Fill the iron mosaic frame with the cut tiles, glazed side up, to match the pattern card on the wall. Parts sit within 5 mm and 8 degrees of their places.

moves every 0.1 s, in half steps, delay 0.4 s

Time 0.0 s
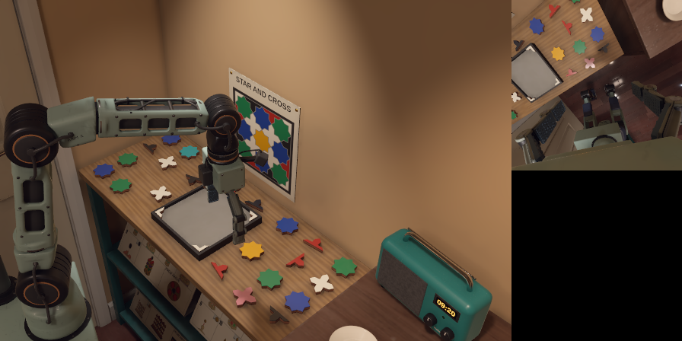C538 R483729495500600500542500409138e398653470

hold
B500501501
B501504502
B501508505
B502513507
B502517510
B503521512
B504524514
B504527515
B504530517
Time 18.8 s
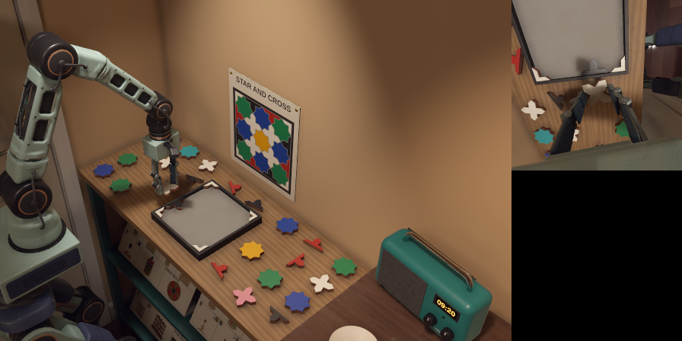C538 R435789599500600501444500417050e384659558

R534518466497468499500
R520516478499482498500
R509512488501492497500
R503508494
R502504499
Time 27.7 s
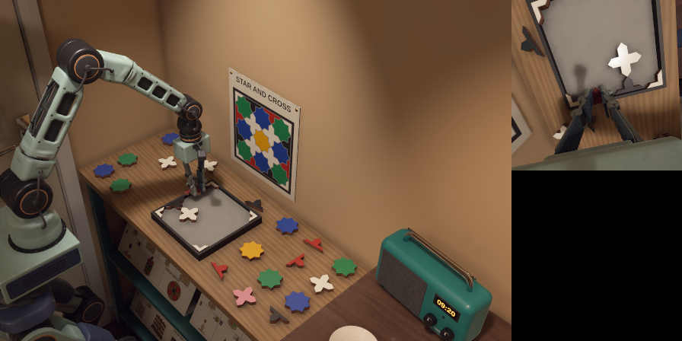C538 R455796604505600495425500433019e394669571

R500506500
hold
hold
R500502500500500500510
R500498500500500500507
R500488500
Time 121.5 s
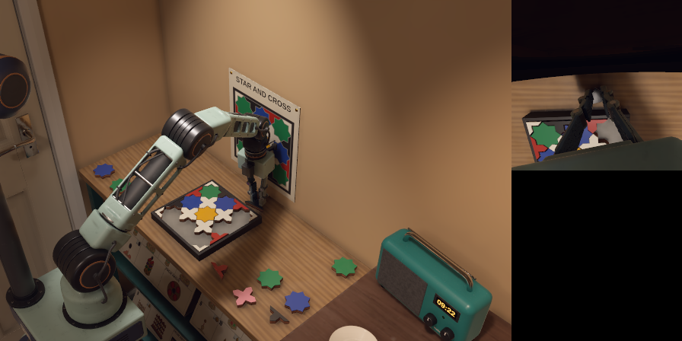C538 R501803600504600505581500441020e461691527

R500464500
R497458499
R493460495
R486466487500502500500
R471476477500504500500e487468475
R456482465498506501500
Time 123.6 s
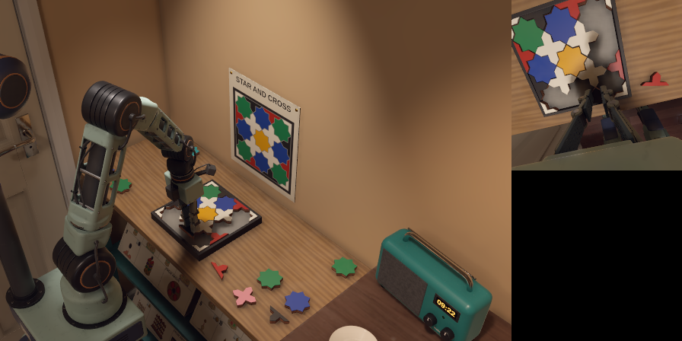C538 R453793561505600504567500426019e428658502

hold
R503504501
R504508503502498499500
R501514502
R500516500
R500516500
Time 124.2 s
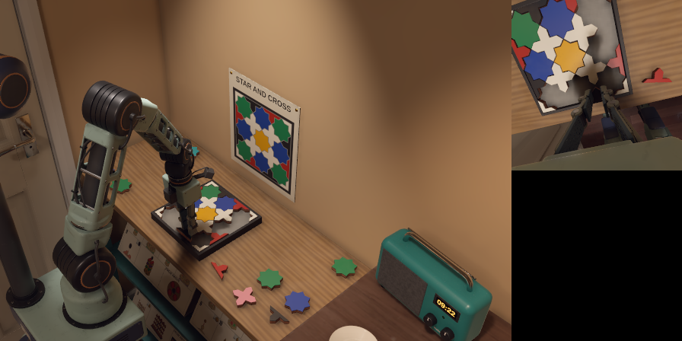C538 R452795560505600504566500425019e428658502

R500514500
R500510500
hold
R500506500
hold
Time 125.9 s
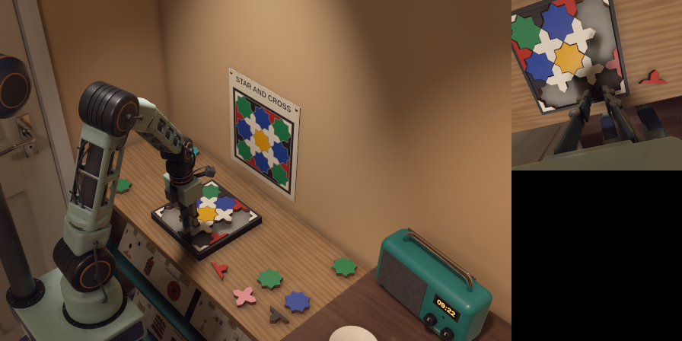C538 R454791558505600505567500426027e426657498

R581500398496500502500
R582500396496498502500
R584500395496498502500e528504468
R583500397
R585500396496500502500
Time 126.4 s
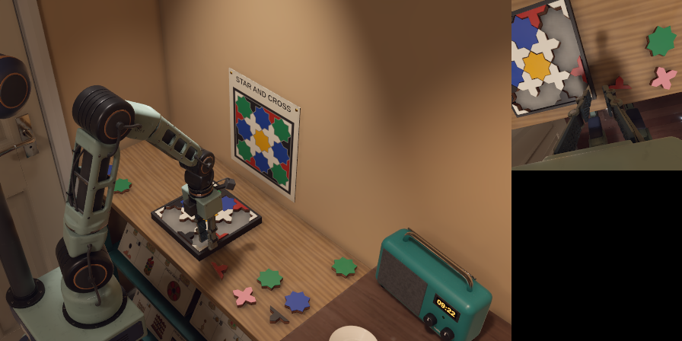C538 R469790540504600503567500426030e426656491

R579504399496498500503
R576508406496498500500
R568512417
R557516430
R539518451497500499500
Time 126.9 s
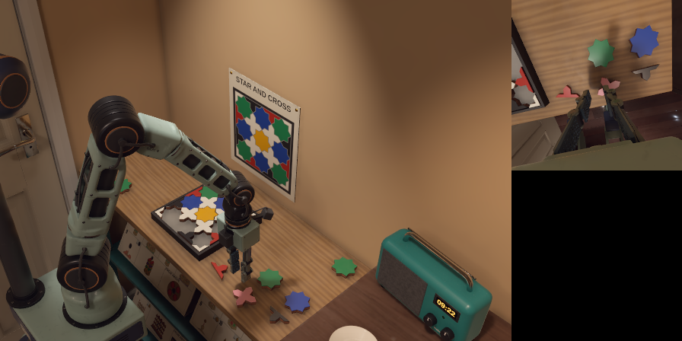C538 R492790511501600502568501427030e435657483

R527518469
R513512486
R505508493
hold
hold
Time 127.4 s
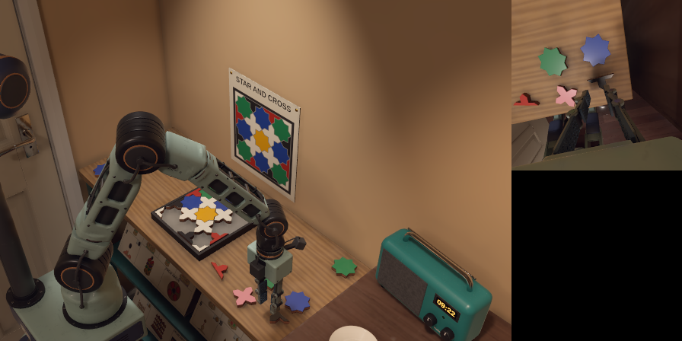C538 R509794490500600500569501427033e446662477

hold
hold
hold
R499512503
R500524504500498500500
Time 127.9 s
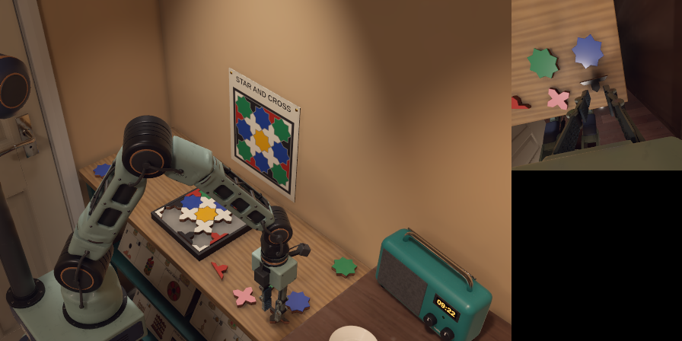C538 R510796488500600500569500427033e448663476

R502530504
R501528502500498500500
R500520500
R500514500
hold
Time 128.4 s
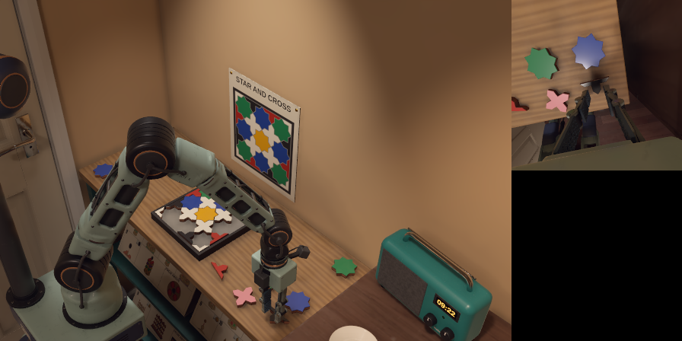C538 R511800488500600500569500428033e451665477

R500502500500500500478
hold
hold
hold
hold
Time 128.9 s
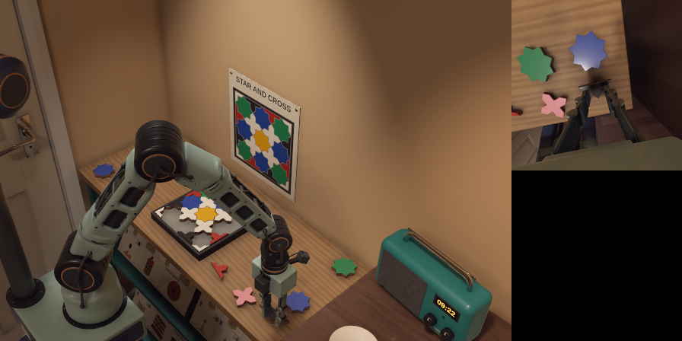C538 R511803488500600500570500428032e453666477

hold
R500498500
R499488498
R500474500
R497464506500502500500
R495460516500508500500
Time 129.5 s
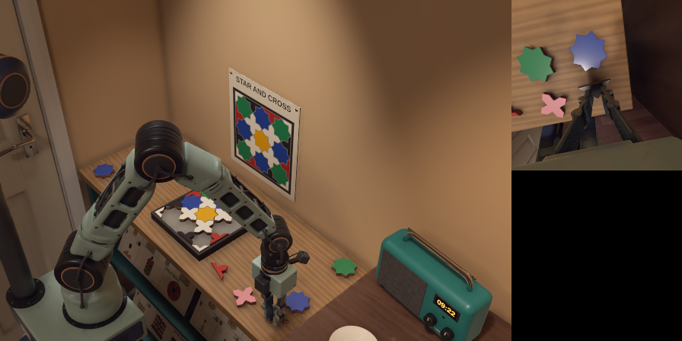C538 R511803488500600500570500428019e453666477

R489460534500518500500
R483464553501528502500
R475474575501542502500
R470482594500552500500
R464492609500562500500
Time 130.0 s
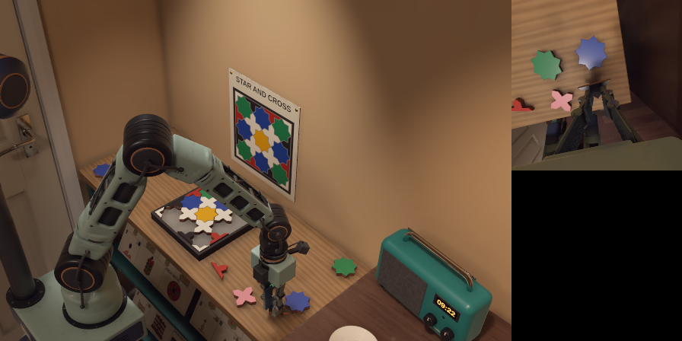C538 R510795491501600500566499425019e448663477

R463496616501568502500
R463500619503570501500
R461500620503570501500e496506546
R461500620503570501500e497510548
R464500620503570501500e496512555
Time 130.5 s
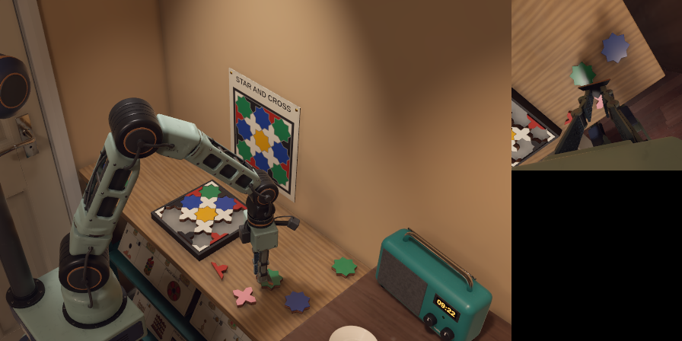C538 R501789519500600499518499402019e441660490

R464500618502568499500e493514558
R464502609502562499500
R467510598503554501500
R475516580501542502500
R484518554502528499500
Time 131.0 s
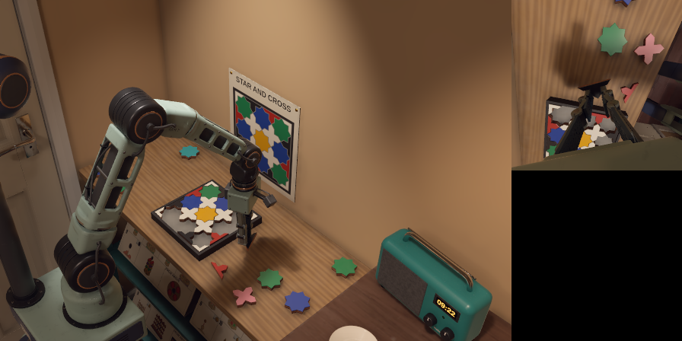C538 R491789548500600499460499408019e440663502

R488516536502518499500
R493512520
R498508508
R501504502
hold
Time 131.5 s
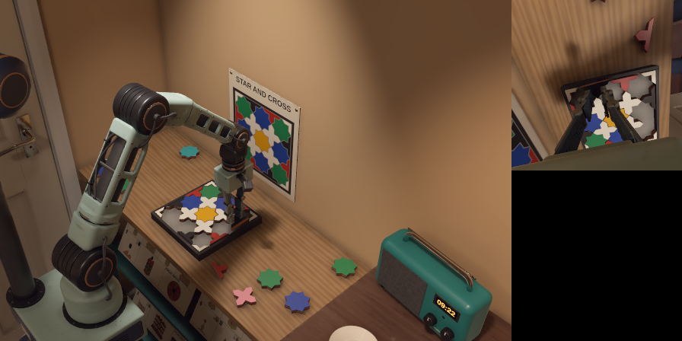C538 R484793571500600500426500433019e439668518

hold
R501504497500502500500
R503508496
R501514497
R502516499
R500516500
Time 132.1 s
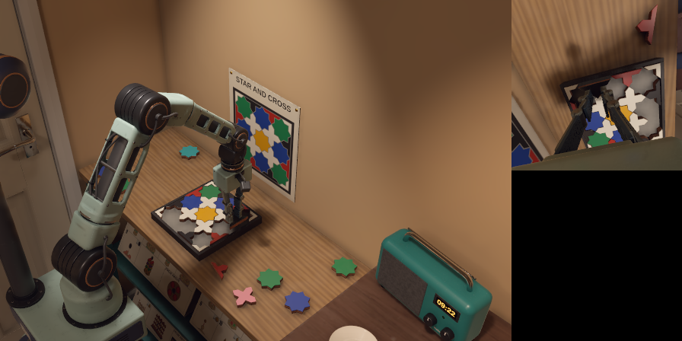C538 R484795572500600500426500433019e439669519

R500514500
R500510500
R500506500
hold
hold
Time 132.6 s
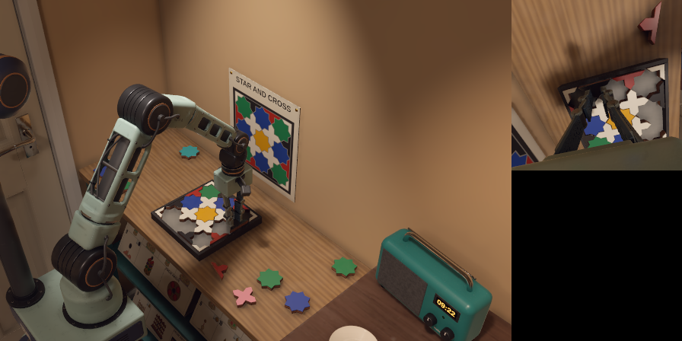C538 R484798571500600500425500434019e441671520

hold
R500500500500500500510
R500500500500500500507
hold
hold
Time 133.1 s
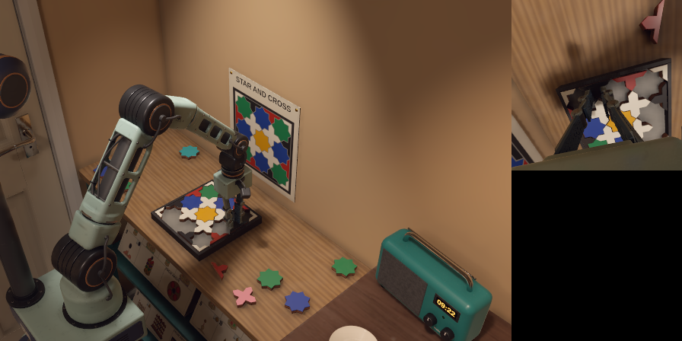C538 R484800571500600500425500434019e441671520

R500494500
R500482500
R503468496
R507458492500498500500
R513464479500494500507
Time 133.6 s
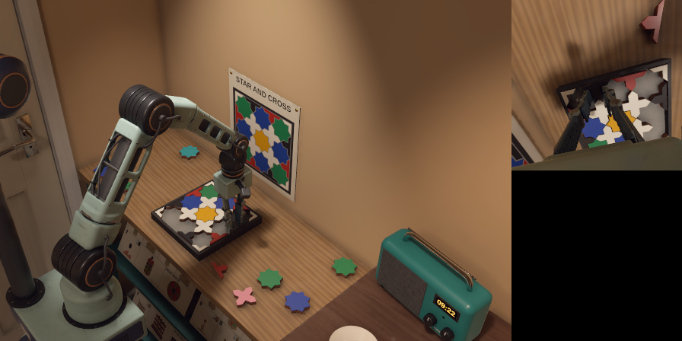C538 R484799571500600500425500434027e441671520

R520476466500488500500
R530490447500482500513
R544496430500478500500
R551500415498474501509
R558500406498470501500
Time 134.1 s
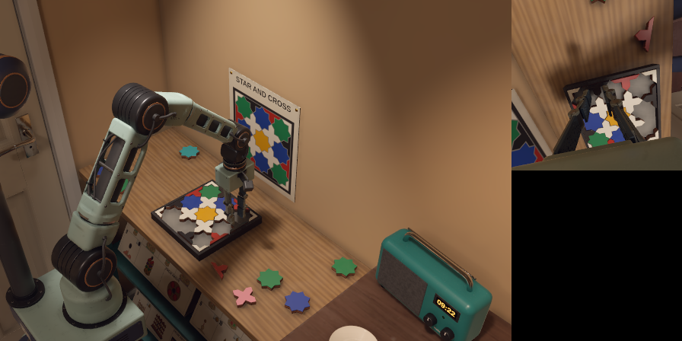C538 R487791567500600500429500430033e439667515

R560500401500466500509
R561500400499466498500
R563500399499466498509
R562500402499468498500e530506451
R560502401497468499509
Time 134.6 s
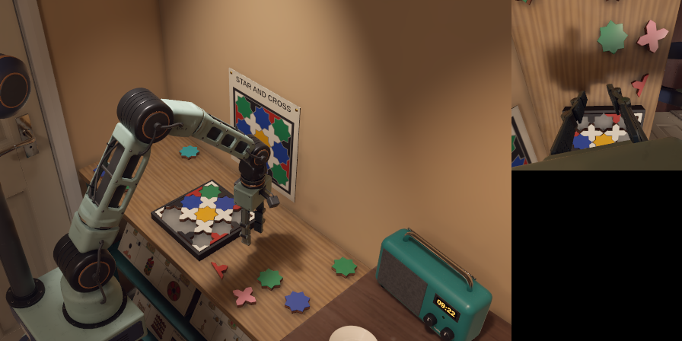C538 R499790547499600500446500416050e443665506

R559506404498468501500
R553510414500472500509
R546516427499478498500
R535518444499484498500
R524518461499490498500
